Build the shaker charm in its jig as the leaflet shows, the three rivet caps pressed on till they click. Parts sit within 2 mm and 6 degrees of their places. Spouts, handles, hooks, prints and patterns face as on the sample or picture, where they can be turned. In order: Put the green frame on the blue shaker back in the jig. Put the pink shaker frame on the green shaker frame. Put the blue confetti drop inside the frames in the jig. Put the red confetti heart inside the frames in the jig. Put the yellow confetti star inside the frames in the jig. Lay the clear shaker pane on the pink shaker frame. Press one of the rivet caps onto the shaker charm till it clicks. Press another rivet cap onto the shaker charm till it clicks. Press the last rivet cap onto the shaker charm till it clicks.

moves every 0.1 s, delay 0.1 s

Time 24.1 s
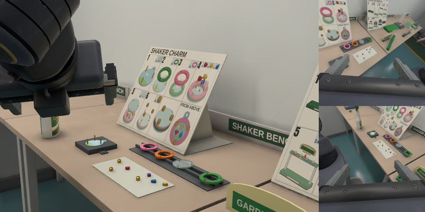C513 R469526369490551585598492517110e426444287 L423508480582549471485470406110e373441429

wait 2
L503502501
L507506502500499501500
L511510504501498502500
L516514506501498503500
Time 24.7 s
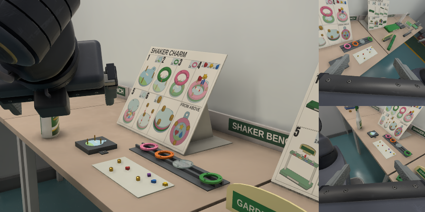C513 R469526369490551585598492517110e426444287 L426511481582550472486470406110e374442430

L520517507501498504500
L524521508502497504500
L527525508502496504500
L530529507502495505500
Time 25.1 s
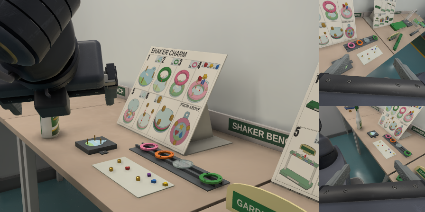C513 R469526369490551585598492517110e426444287 L436520485580555476492471405110e376443436

L533531506502495506500
L534532504502495506500e507506518
L535534501502494506500e506507520
R499499499 L535536499503493506500e507508521
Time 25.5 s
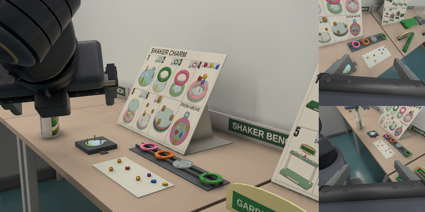C513 R469526369490551585598492516110e426444287 L451534487576563484501473404110e380445444

L536536495503493506500e508509522
L533535492503493506500e508511523
L531533489503492506500e507512523
L529530485503492505500e507513523
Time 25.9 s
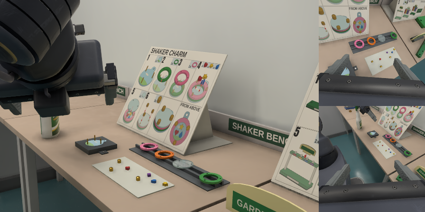C513 R469526369490551585598492516110e425444287 L466549483571570494513478403110e384450454

L525527483503492505500e506515523
L521523481503492505500e506516523
L518519481503491505500
L514515480503491504500
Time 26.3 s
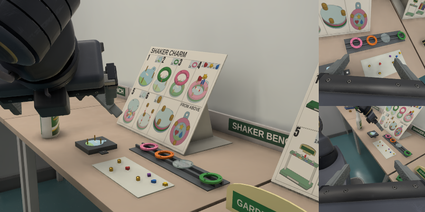C513 R469526369490551585598492517110e425444287 L476560476566575505527483405110e387456464

L511511479503492504500e503520522
L507506482503492503500e505517517
L506502481504492503500e505517517
L501499484504492503500e502519518
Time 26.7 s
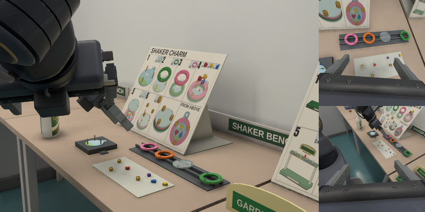C513 R469526369490551585598492517110e425445287 L479563467561578516539489408110e388465473

L498496486503493502500e501519517
L497494488503493501500e501519516
L495493491504493501500e501518514
L494492492504493501500e501517512
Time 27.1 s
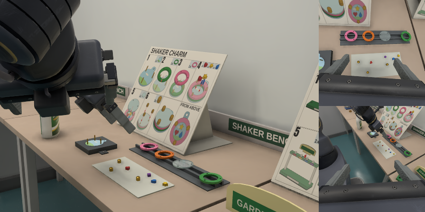C513 R469526369490551585598492517110e426444287 L478561462557578527548495413110e389473479

L494491494503494501500e501515510
L494492496502495501500e500513509
L493492497502496500500e500512506
L494493497502496500500e500510506
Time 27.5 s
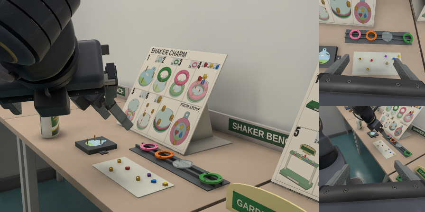C513 R469526369490551585598492517110e425444287 L476558461554578533554498416110e389477482

L495494498502497500500e501508504
L497496499501498500500e501505503
L498498500501499500500e500503502
hold
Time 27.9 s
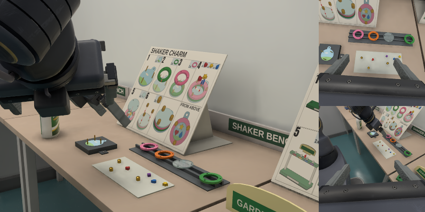C513 R469526369490551585598492517110e425444287 L474556460552577537558500418110e389481484

L499499499
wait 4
L499499499
hold
hold
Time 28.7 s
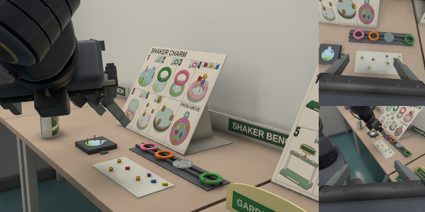C513 R469526369490551585598492517110e425444287 L474556460552577537558500418110e388481484

L500499499500500500460
L503501498500500500460
L508503497500500500460
L518505495500500500462
L526508493
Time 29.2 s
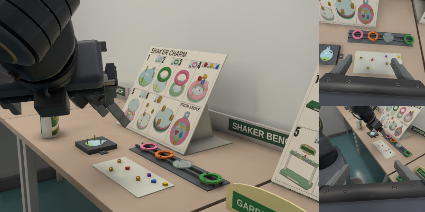C513 R469526369490551585598492517110e425444287 L477557459552577537558500418082e394483485

L535511489499499500500
L542513487499499501500e552525501
L547515486e554527497
L549516486e552525492
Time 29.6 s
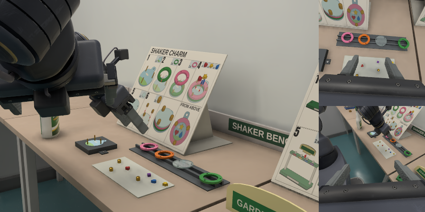C513 R469526369490551585598492516110e425444287 L493562455551578537559500419065e415493486

L548515486500500500500e548523488
L548515486500499500500e546524485
L546514487499499500500
L544514487
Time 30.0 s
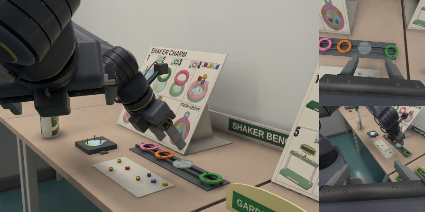C513 R469526369490551585598492516110e425444287 L514570449550578537560500420065e434502479

L538512489500500500500
L530510492500500500500
L520508494
L512507496
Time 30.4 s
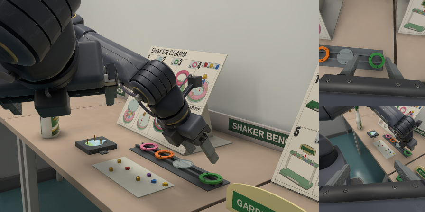C513 R469526369490551585598492516110e425444287 L530575444549579537560500420065e445508472

L505504499
L501501500
hold
hold
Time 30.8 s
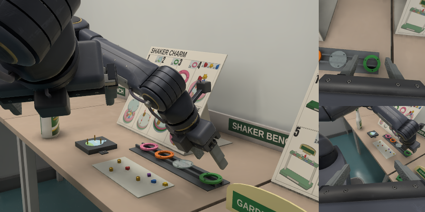C513 R469526369490551585598492517110e425444287 L532577444549579537560500420065e446509472

L499501499
L500503500
L500507500
L501509500
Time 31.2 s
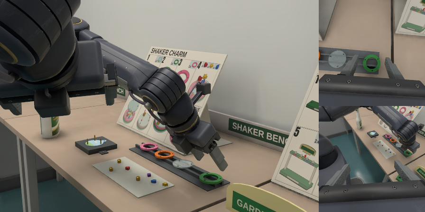C513 R469526369490551585598492517110e425444287 L532579444549579537560500420065e447510472

L501512499
L501513499
L500511500
L500509500
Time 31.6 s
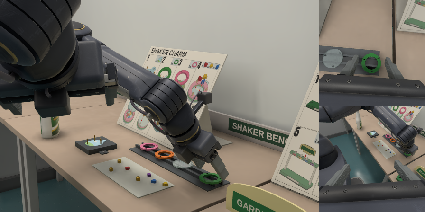C513 R469526369490551585598493517110e425444287 L533584444549579537560500420065e448513471

L499507500
L499503500
L499501500
L499500500500500500484
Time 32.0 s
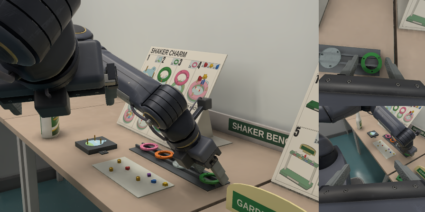C513 R469526369490551585598492517110e425444287 L533586444549579537560500420065e448514471

hold
hold
hold
hold
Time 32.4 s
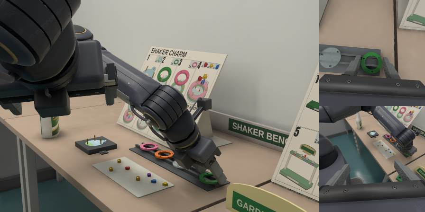C513 R469526369490551585598492517110e425444287 L533586444549579537560500420052e448514471

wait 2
L500499500500500500496
hold
L499499499
hold
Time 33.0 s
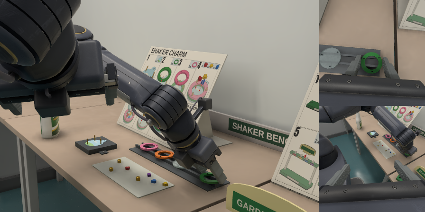C513 R469526369490551585598492517110e425444287 L533586444549579537560500420052e448514471

L499498500
L499495500
L499490500e499500501
L499484500e498494501
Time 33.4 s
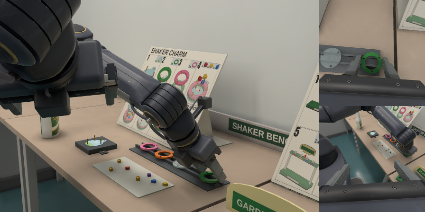C513 R469526369490551585598492517110e425444287 L533584444549579537560500420052e448514471

L499480501e497489501
L495482503
L489489507
L482495513500501500500
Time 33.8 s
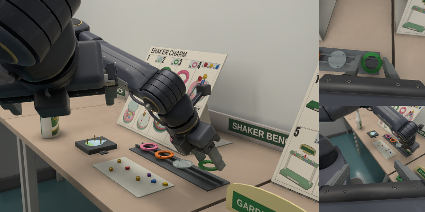C513 R469526369489551585598493517110e425444287 L530578445549579537560500420052e445509473

L474498518
L465499524500502500500
L460499528500502500500e458492526
L457500530500502500500
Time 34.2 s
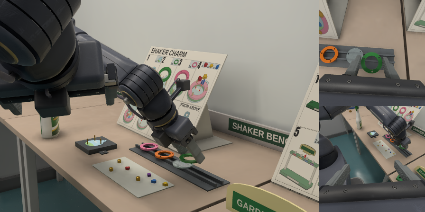C513 R469526369489551585598492517110e425444287 L517577455550579535558500418052e431506482

L455500532500502500500
L456500531500502500500
L456500531500502501500e448488513
L456500531500502501500
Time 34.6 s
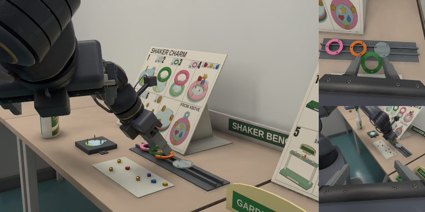C513 R469526369489551585598493517110e425444287 L501578467551579534555500417052e415501489

L456500530500502500500
L455500531500502500500
L456500531500502500500
L457499531500502500500e449483491
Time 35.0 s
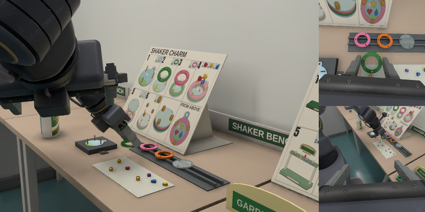C513 R469526369489551585598492517110e425445287 L480578482552579532552500415052e387493490

L456499531500502500500
L457500530500502500500
L460500528500502500500
R500500499 L465500524
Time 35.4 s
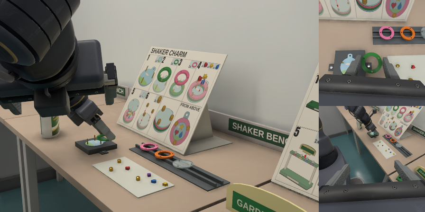C513 R469526369489551585598492517110e425444287 L461578496553579530550500413052e368484483

L472501519500501500500
L481502513
L489503507
L495503503
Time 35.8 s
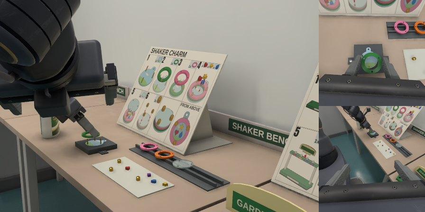C513 R469526369490551585598492517110e426444287 L453579502554579530549500413052e364480480

hold
hold
L500500499
hold
hold
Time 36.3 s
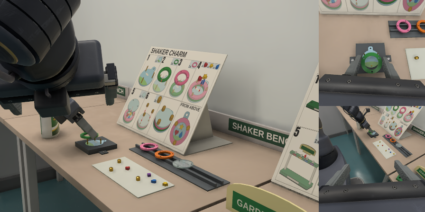C513 R469526369490551585598492517110e426444287 L452580502553579530549500413052e363481480

L502499501500501500500
L505499503
L507500504
L507500504
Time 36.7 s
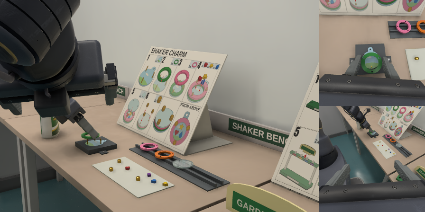C513 R469526369490551585598492517110e425444287 L454580503554579529548500412052e365481480

L505500503
L502501502
L500503500
L499504499
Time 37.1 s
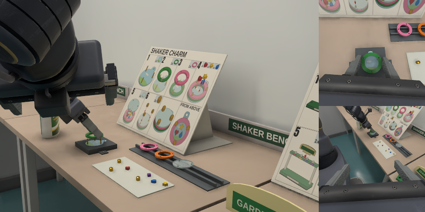C513 R469526369490551585598492517110e425444287 L456581504554579529548500412052e366482481

L499503499
L500502499
hold
hold
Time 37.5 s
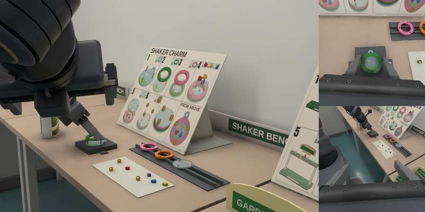C513 R469526369490551585598492517110e425444287 L456582504554579529548500412052e366484482

hold
L499501499
L499503499
L500505499
L500506500
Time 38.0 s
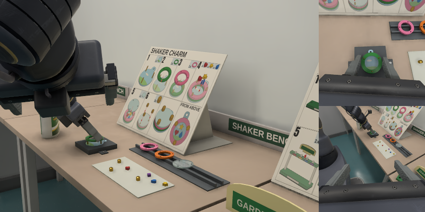C513 R469526369490551585598492517110e426444287 L455583504554579529548500412052e365486483

L500506500
L499504500500500500510
L499501499500500500508
hold
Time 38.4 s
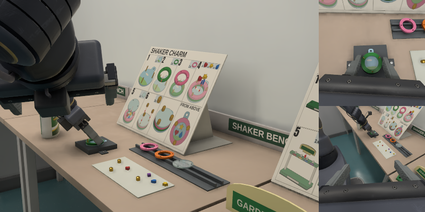C513 R469526369490551585598492517110e425444287 L455586504554579529548500412052e365488484

hold
hold
hold
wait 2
L500496500
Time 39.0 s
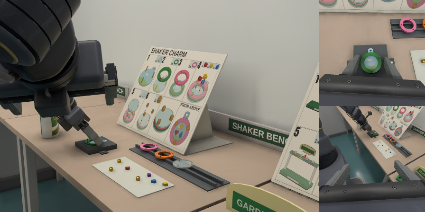C513 R469526369490551585598492517110e426444287 L455586504554579529548500412060e365488484

L500492500e499494497
L500486499e501486494
L500482499
L505484498501498500500
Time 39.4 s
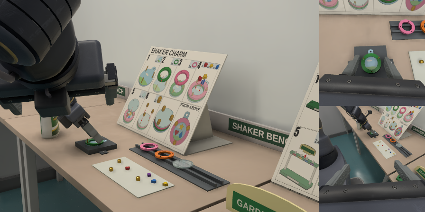C513 R469526369490551585598492517110e426444287 L455581504554579529548500412060e366482482

L510490497500496500500
L517497496500493500500
L524499496500489500503
L532501494500486500500
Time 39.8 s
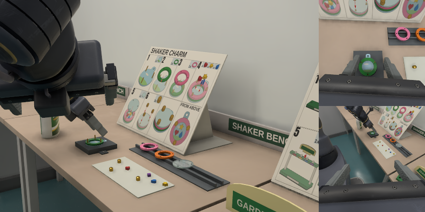C513 R469526369490551585598492517110e426444287 L461578503551579533555500416060e370485484

L538501493500484500500
L541502492500483500500
L541501492500482500500
L540501492500482500500
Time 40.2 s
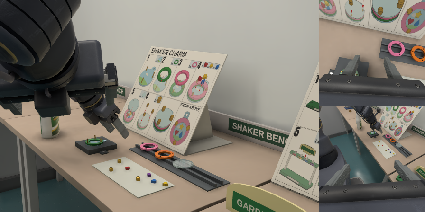C513 R469526369490551585598492516110e426444287 L475579501543579543570500429060e383493490

L537501493500484500500e551521502
L530501494500487500500e541518499
L524502494500489500500
L516503496501493500500
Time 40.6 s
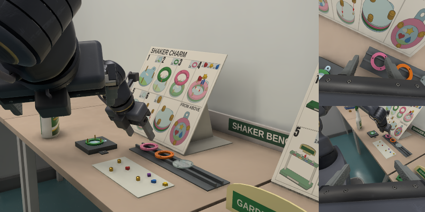C513 R469526369490551585598492516110e425445287 L492580498531580552586500450063e408502491

L508503497500496500500
L503502499500498500500
hold
hold
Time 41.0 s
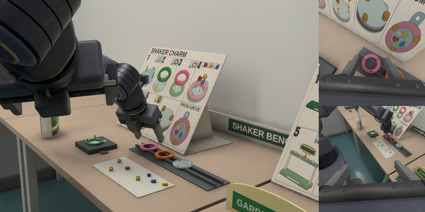C513 R469526369490551585598492517110e425445287 L495582497528580554589500455063e412504490

L499500500
hold
hold
L500501499
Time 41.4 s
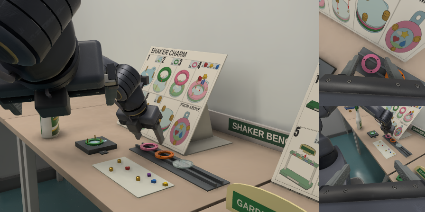C513 R469526369490551585598492517110e425445287 L495582497528580554589500454063e412504490

L499503499
L499506500
L499507500
L499506500
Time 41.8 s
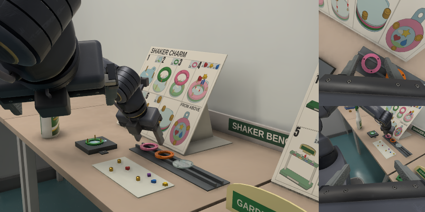C513 R469526369490551585598492517110e425445287 L495584497527580554589500454063e412506490

L499504499
hold
L500500499
L500499499500500500486
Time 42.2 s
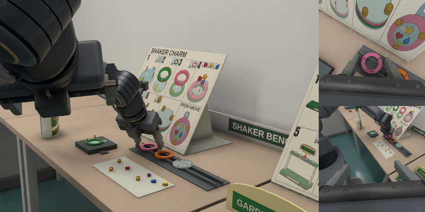C513 R469526369490551585598492517110e425445287 L495586497528580554589500454063e412507490

hold
hold
hold
hold
hold
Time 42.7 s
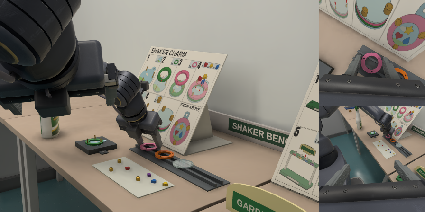C513 R469526369490551585598492517110e425445287 L495586497527580554589500454052e412507490

L499499500500500500496
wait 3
L500495499
L500490499
L499484499
L497481500500501500500
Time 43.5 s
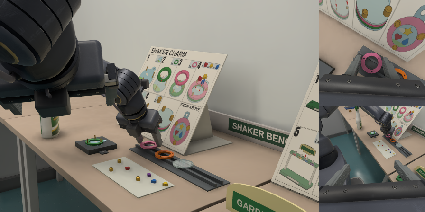C513 R469526369490551585598492517110e425445287 L495583497527580554589500454052e412504490

L492484501500503500500
L485491501500506500500
L475497503500510500500e467491504
L465499504500513500500e454490504
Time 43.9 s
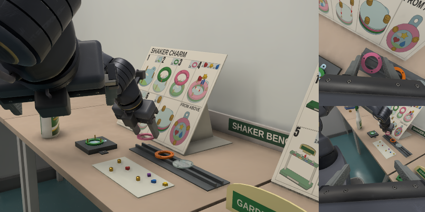C513 R469526369489551585598492517110e425445287 L492578498530580552587500450052e407500490

L455500506500516500500
L451500505500518499500
L450501504500519500500
L451501504500519500500
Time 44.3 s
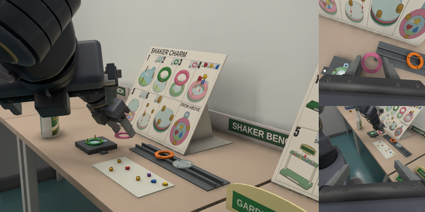C513 R469526369489551585598492517110e426444287 L472578500543579543571500429052e378491488

L458501504500516500500
L464501503500513500500
L477502501500509500500
L486503501500505500500
